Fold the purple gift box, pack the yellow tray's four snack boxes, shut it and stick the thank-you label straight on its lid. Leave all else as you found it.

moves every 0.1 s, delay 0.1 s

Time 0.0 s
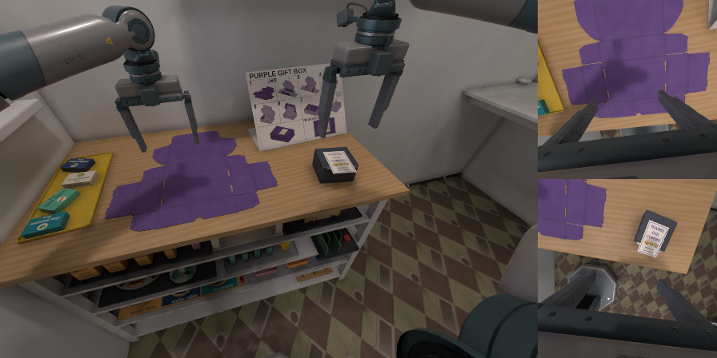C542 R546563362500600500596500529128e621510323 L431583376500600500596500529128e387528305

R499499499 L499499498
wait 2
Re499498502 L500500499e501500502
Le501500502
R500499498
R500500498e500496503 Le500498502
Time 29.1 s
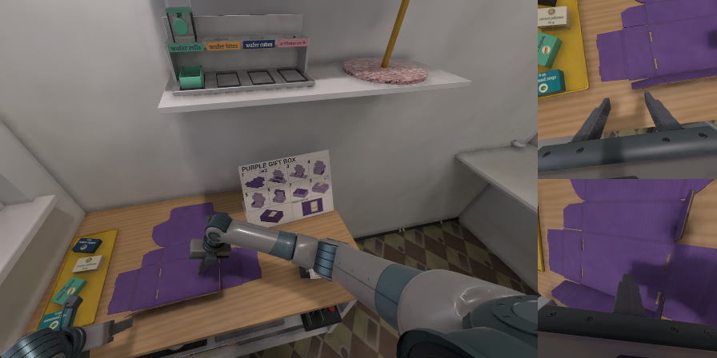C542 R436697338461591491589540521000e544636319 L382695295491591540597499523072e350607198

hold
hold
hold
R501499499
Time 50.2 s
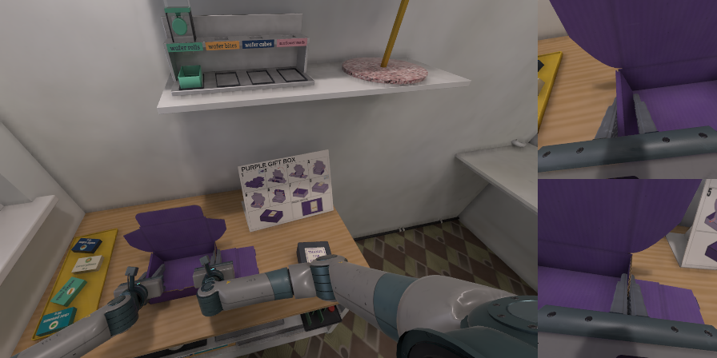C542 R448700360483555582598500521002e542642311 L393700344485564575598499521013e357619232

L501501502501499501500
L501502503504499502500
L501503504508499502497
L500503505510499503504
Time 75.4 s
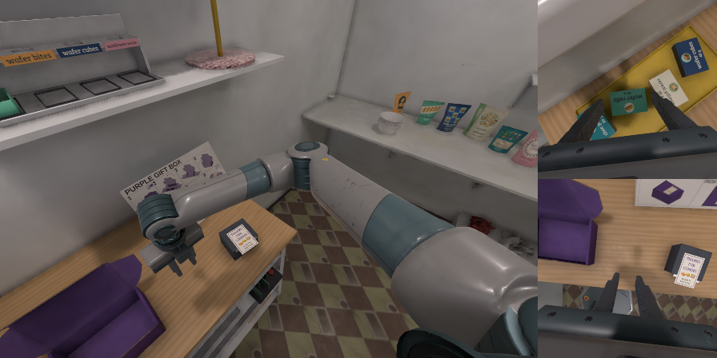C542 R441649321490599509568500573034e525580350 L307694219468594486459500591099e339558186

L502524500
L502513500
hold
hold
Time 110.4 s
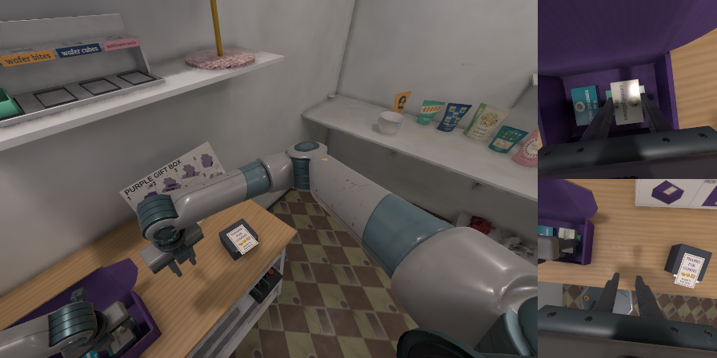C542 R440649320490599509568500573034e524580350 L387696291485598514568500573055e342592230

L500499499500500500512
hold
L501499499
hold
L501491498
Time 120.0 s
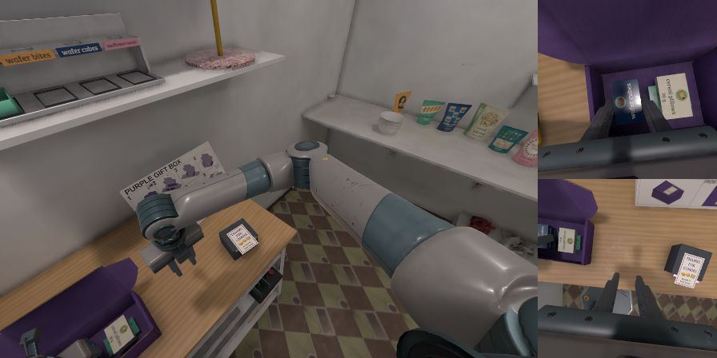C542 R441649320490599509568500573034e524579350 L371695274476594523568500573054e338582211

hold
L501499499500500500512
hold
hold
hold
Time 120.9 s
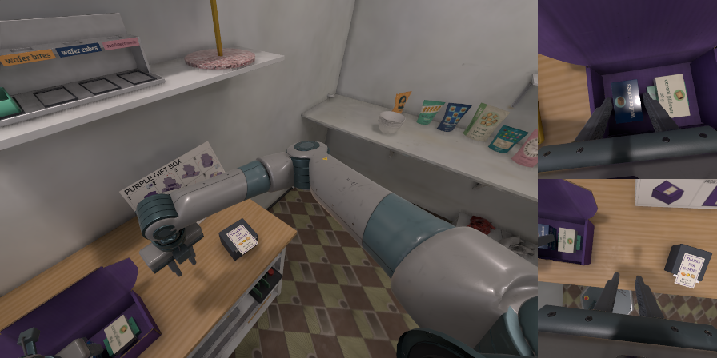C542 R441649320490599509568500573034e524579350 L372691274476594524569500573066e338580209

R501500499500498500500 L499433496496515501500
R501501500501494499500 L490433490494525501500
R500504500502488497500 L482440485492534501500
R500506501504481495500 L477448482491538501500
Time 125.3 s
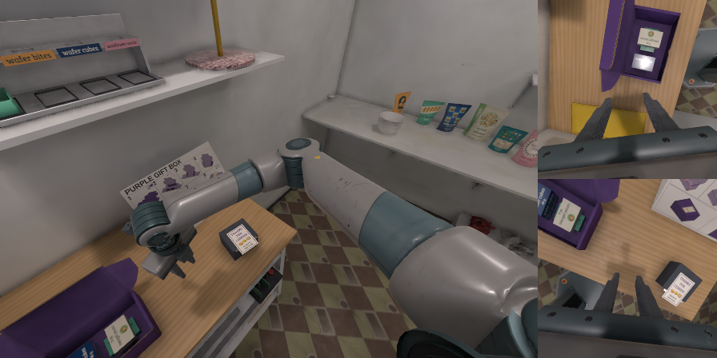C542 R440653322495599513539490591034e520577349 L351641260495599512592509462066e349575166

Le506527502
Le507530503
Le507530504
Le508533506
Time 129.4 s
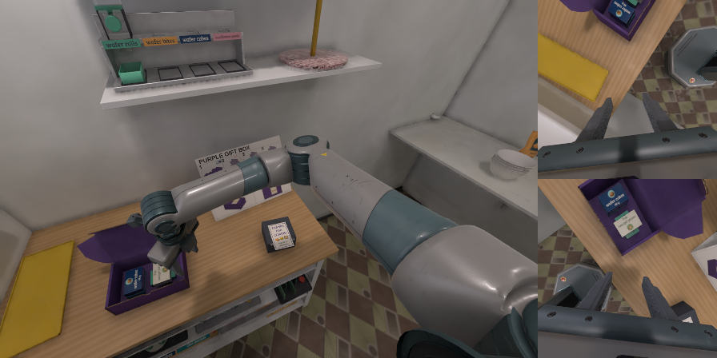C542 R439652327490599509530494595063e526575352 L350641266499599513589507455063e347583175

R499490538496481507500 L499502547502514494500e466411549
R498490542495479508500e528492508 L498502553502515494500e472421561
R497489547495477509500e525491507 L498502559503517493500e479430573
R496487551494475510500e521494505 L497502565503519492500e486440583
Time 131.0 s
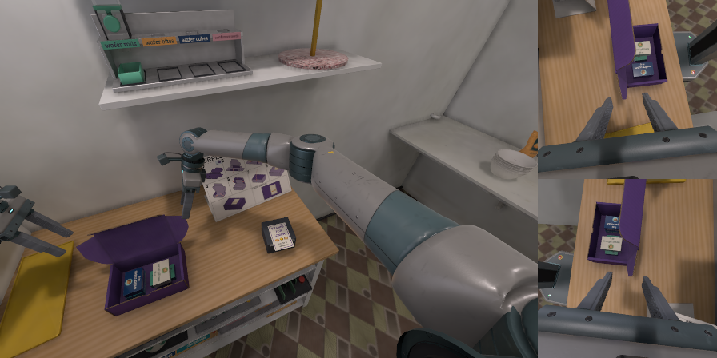C542 R426647370469593480465509593063e526575351 L345647338536593506539492408063e343551257

hold
hold
R499505497 L504504499
R497511495500501500500e492504496 L506511498500499500500e501515503
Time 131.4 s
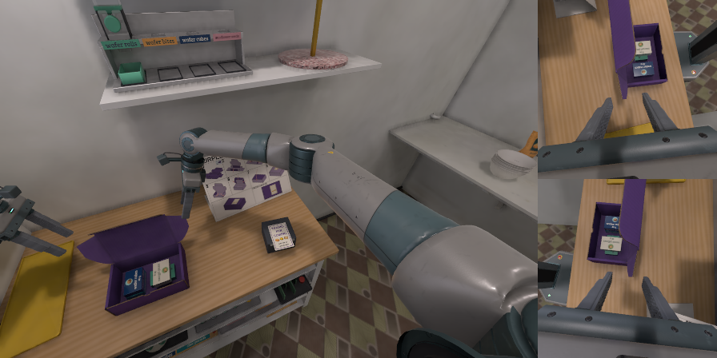C542 R426647370469593480465509593063e526576351 L345647338536593507539492408063e343551257

R494521493e484514493 L510521499
R492527492 L511527500500498500500
R491527492 L512526501
R494522494 L510521500
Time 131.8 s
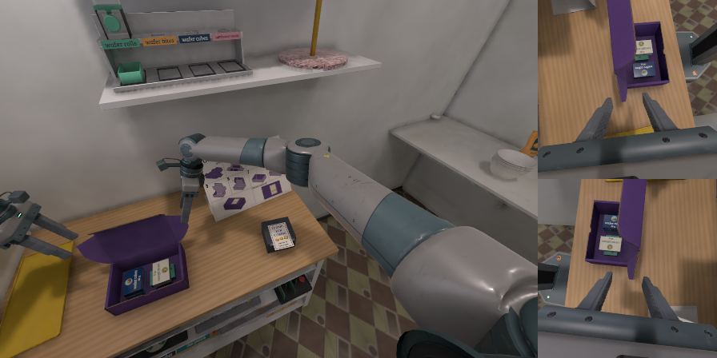C542 R423654368469593480465509593063e522580348 L348654338536593507540491409063e343556257

R497513496 L507512500
hold
R501500498 L503500499
hold
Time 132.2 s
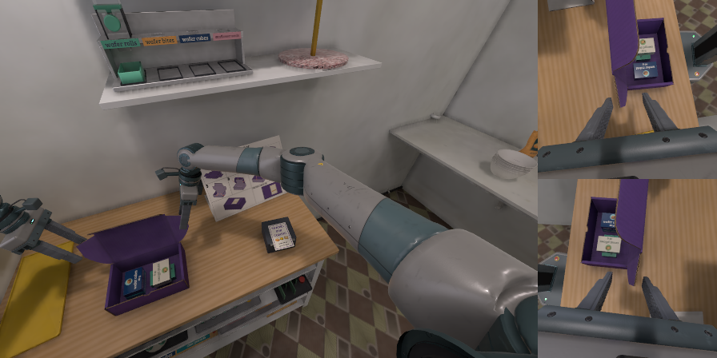C542 R422659367469593480466509594063e521582347 L349659338536593507540492409063e343558258

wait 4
L501498499
hold
hold
R502499499500500500460 L501498499500500500460
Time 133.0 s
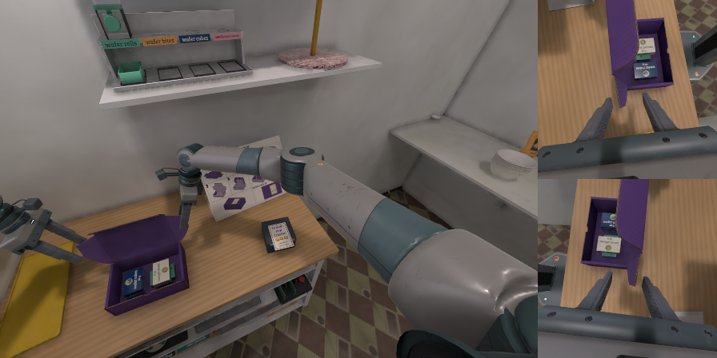C542 R422659367469593480466509594063e521582347 L349659338536593507540492409063e343558258

R502499499500500500460 L501498499500500500460
R501499499500500500460 L502498499500500500460
R501499499500500500477 L502498499500500500473
hold
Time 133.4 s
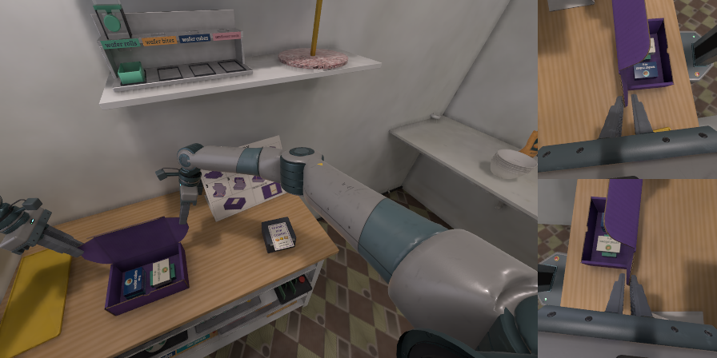C542 R422659367469593480466509594002e520582347 L349659338536593507540491409002e343558258

hold
R502498497500505500500 L503498497500495501500
R502498493501513499500 L504498494500487501500
R502498488502523498500 L507497490500477502500
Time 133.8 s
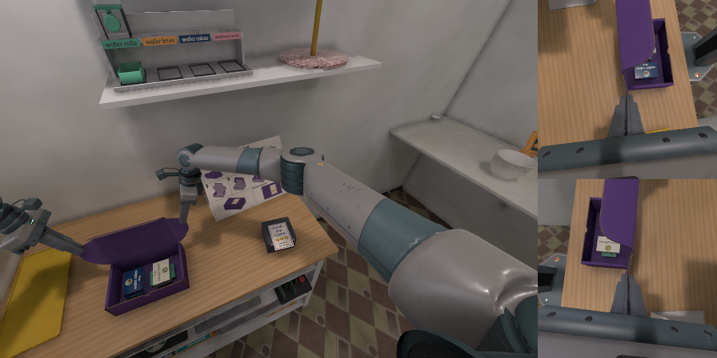C542 R422659366469593482471509595002e522582348 L350658337535593509545492411002e343557256

R503498483503532498500 L510498486501468503500
R503499480503537498500e516506503 L513498484501463504500e489481468
R501499480504536499500e510516498 L514498485502464503500e492480473
R500500481504533500500e503526493 L514499487503467503500e495481480
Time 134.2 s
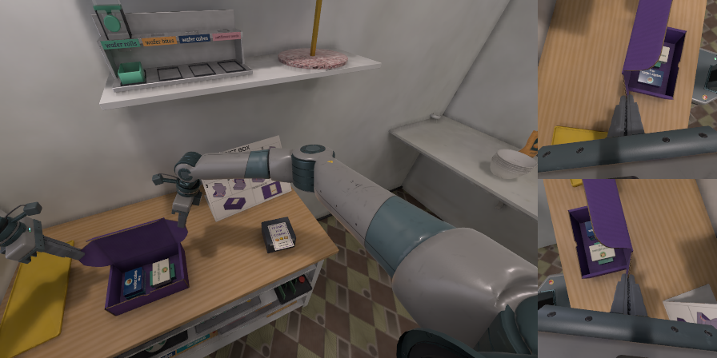C542 R422659361466594499509505599002e529584350 L352658333525594523576496435002e338551244

R499500483504531500500e498533488 L514499489503470502500
R499500484504530501500e493536485 L515500489503471502500e497491486
R498501484504529502500e489539481 L516501490504472501500e497501485
R497502484505528502500e486541477 L517502490505472501500e496511483
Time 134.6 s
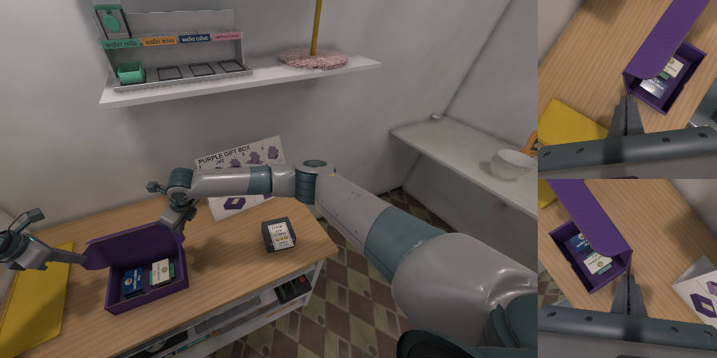C542 R422659356468593515543500590002e529594346 L357658330512594533594501465002e337547238

R496502484505528503500e483537476 L517502490506473500500e496520482
R496503484505528503500e487522483 L517503491507472500500e497526483
R495504483506530505500e477524477 L518504492508471500500e498533484
R494505483507532506500 L519505492510469500500e499538486
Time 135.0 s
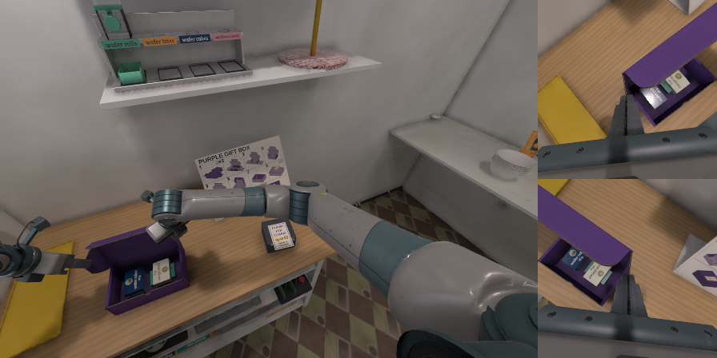C542 R420660351472590532571497571002e524605339 L362659327497591542600504498002e335555231

R493505481508533507500 L519506493511468499500e501538493
R493506482508532508500 L518506493512468499500e503534502
R495507483509527509500 L516508493513472499500e504529507
R499511483514518510500 L513511490517482502500
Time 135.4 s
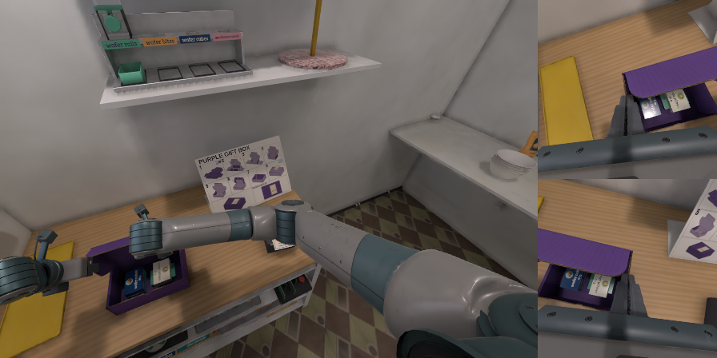C542 R418662345479584550592499539002e514613330 L367661325480584551594502535002e336566230

R504515483520508511500 L510515486521492505500
R507519481524503511500 L509519483524498508500
R508521482525500510500 L508521482525500509500
R508522483525500510500 L508522483525500509500
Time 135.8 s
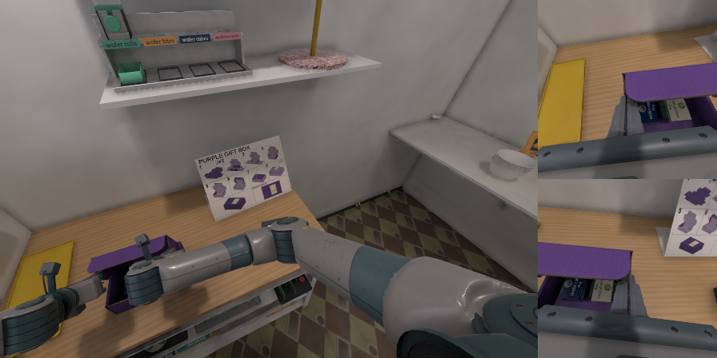C542 R419668340474566570594502533002e516622323 L370667320470565569591498541002e337578225

R507522486525500510500e502522478 L507523485524500509500e512543497
R506521488523501509500 L506522488522500509500e514542502
R505519491520500508500 L505520490519500507500e515538505
R504514493516500507500 L504516493515500506500
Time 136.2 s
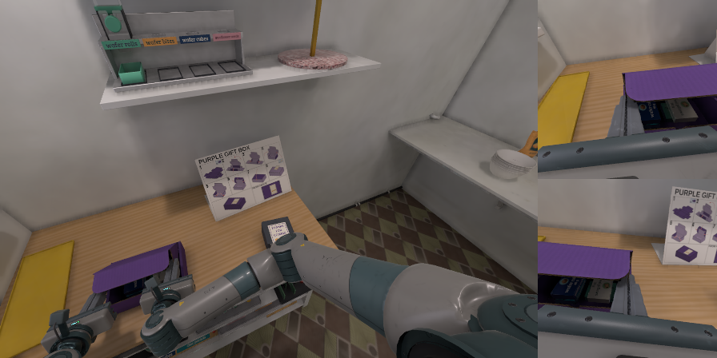C542 R420675336468542585594503534002e516630315 L372675316464540584591497540002e342593224

R503510495511500505500 L504511495511500504500
L503506497
R502501498503500501500
hold
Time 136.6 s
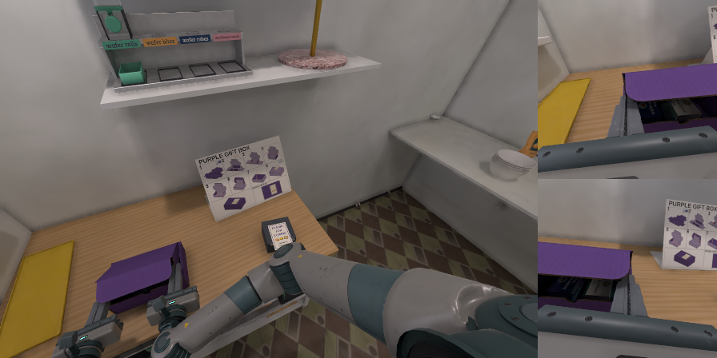C542 R421678335466532589594504534002e516632312 L372678315463531588592496540002e345599225

R501499499
hold
L501499499500500500540
R501498499501500501500 L501499499500500500540
L501499499500500500540
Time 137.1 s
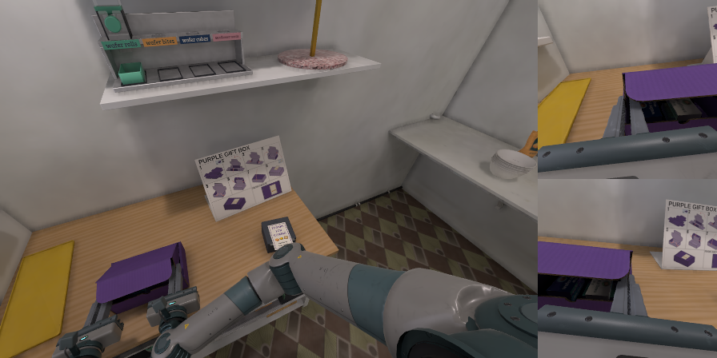C542 R421679335466532589594504534002e516632312 L372678315463530588592496540040e345599225

L501499499500500500540
L501499499500500500540
R501499500 L502499499500500500540
L501498500500500500534
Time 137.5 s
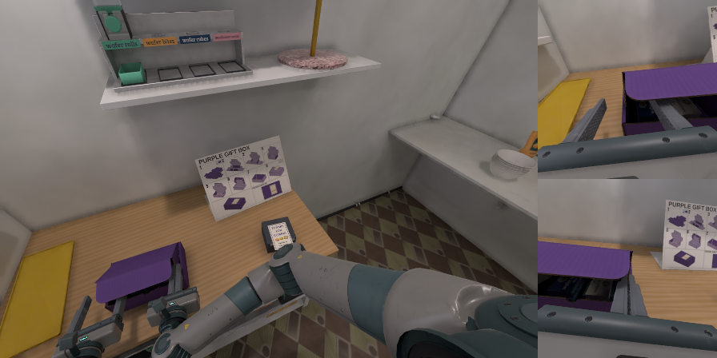C542 R421678335466531589594504534002e516632312 L372678315463531588592496540119e345599225

hold
L501498500
Le500502496
Le502506489
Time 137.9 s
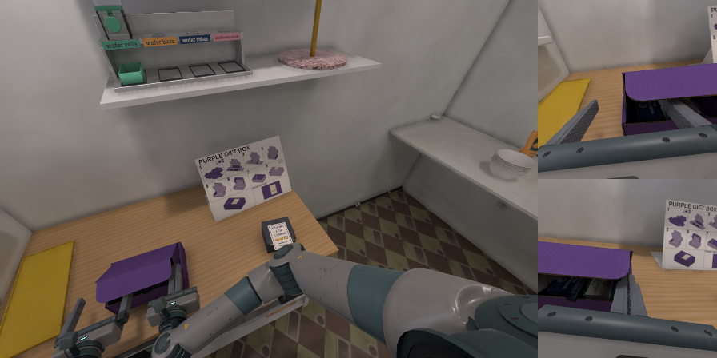C542 R421678335466532589594504534002e516632312 L372678315463531588592496540124e345599225

Le503509482
Le504510479
Le505510478
L501499499e505510478
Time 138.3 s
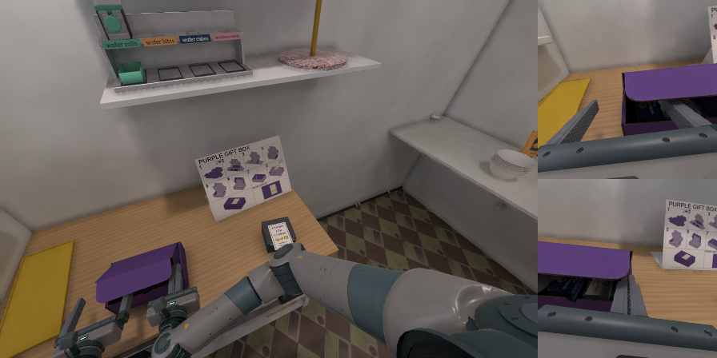C542 R421678335466531589594504534002e516632312 L372678315463531588592496540124e346602218

Le506511478
R501499499501501501500 Le506511479
Le507511479
Le508511479
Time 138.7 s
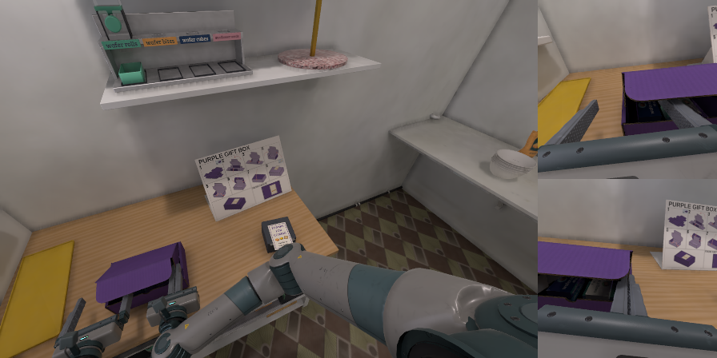C542 R421678335466531589594504534002e516633312 L372678315463531588592496540124e348606211

Le508511479
Le509512480
Le510512480
Le511513480
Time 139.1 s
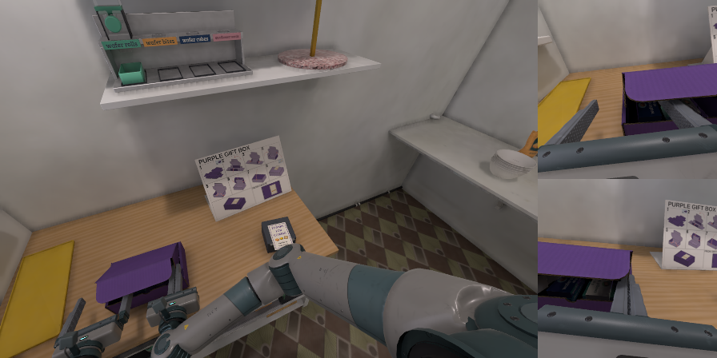C542 R421679335467531589594504534002e516633311 L372678315463531588592496540124e351610204

Le512513479
L501498498e512513479
L502495488499502501500e506502478
L502491476498504503500e495485478
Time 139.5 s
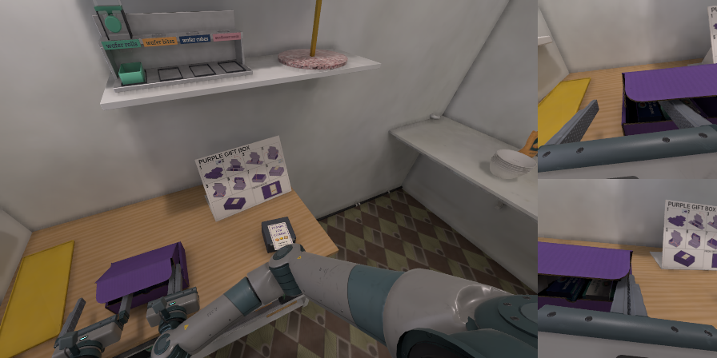C542 R421678335467531589594504534002e516633311 L372678315463531588592496540124e354613197

L484489467496510503500e478454478
L462488465495516501500e466426481
L446486471491522500500
R501498500 L445483480487527499500
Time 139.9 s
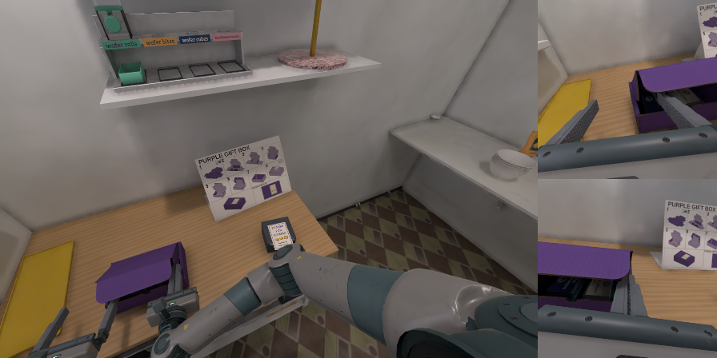C542 R421679335467531589594504534002e516633312 L363674304477535591597500525124e345593190

L461478494481530501500
L480473505477532504500
L496470513476532506500
L502469515476531506500
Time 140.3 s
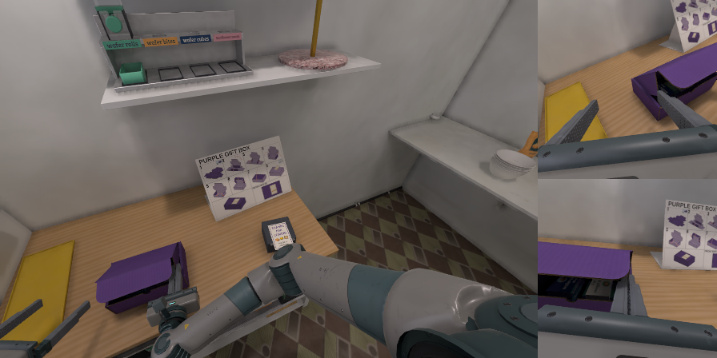C542 R421679335467531589594504534002e516633312 L353666305508555583599504488124e339567191

L508472518479530504500
L517477525482529500500e500527517
L528482534485528496500e503554530
L540491545489526489500e509577546
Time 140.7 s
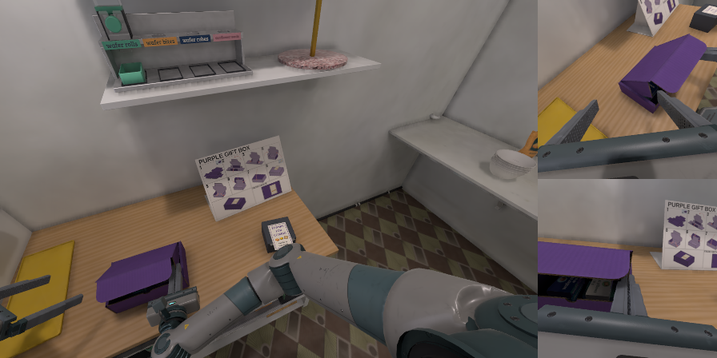C542 R421678335467531589594504534002e516633312 L357658314532572562589500455124e338571196

L550498554492523484500
L561503559495520481500
L567505558496517482500
L573508547498512487500
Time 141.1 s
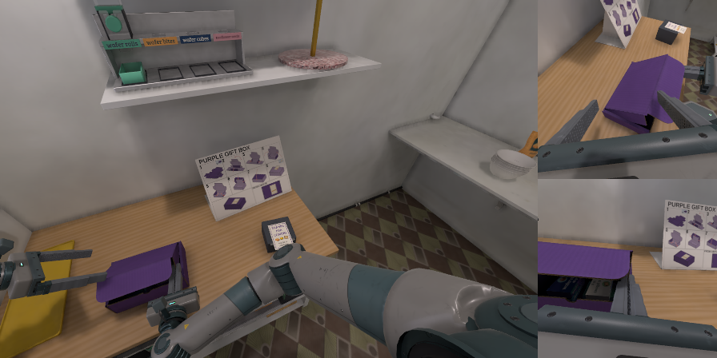C542 R421678335467531589594504534002e516633311 L375659332559567545573480435124e344597218

L574512534
L559513519
L541511509
L521507503500500500500
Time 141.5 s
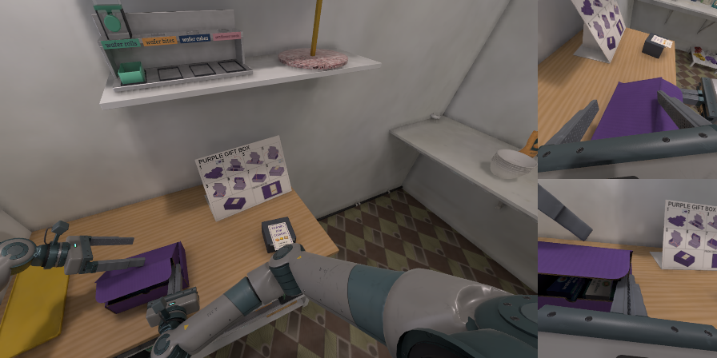C542 R421678334467531589594504534002e516633311 L395663341565564541568475431124e349607229

hold
hold
hold
hold
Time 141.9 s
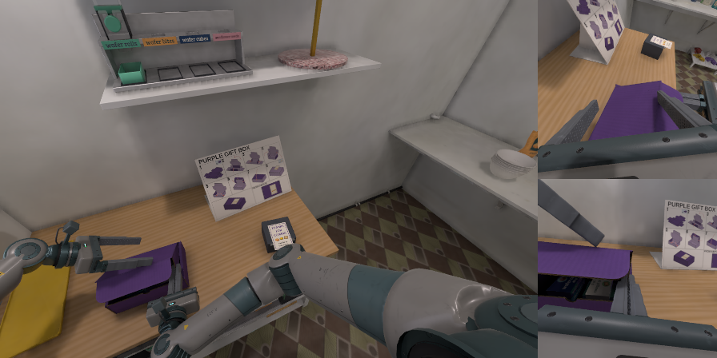C542 R421679334467531589594504534002e516633311 L397664342566563541568474431124e350607230

hold
R501498499500500500528
hold
hold
hold
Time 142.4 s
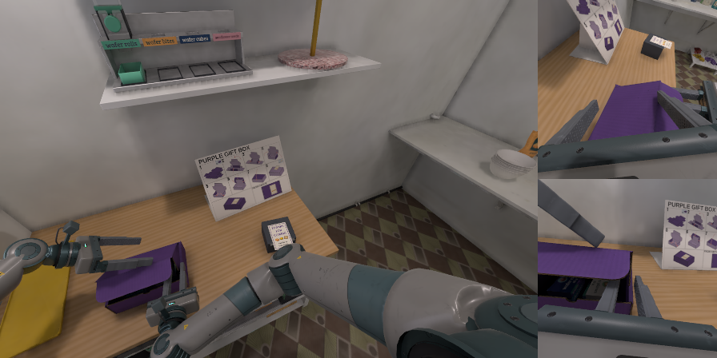C542 R421678334467531589594504534030e516633311 L397664342566563541568474431124e350607230

R505497495500499500500
R511494485500497498500
R523491484494495498500e523497517
R537488493484492498500e546490536
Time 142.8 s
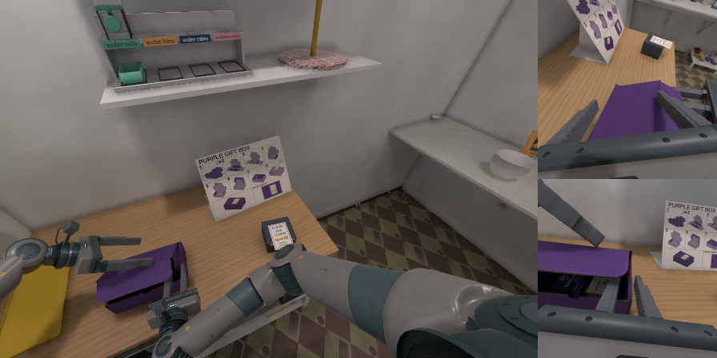C542 R424677331465533587593503536030e519633313 L397664342566563541568474431124e350607230

R542486502474490499500e562481548
R536483501466489500500e563476549
R524481494463488500500e554472542 L502501499
R512478486461488500500e543470536 L502504496
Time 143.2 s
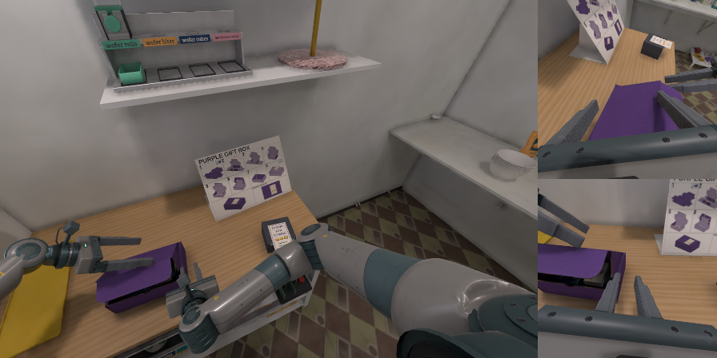C542 R435672331456561566588516544030e538626328 L397664342566564541568474431124e349608230

R503478479461488500500e532470531 L502508493
R495480471460488500500e521473525 L502510492
R484486462461488501500e507480517 L503511492
R470496451464489501500e488491505 L504511492
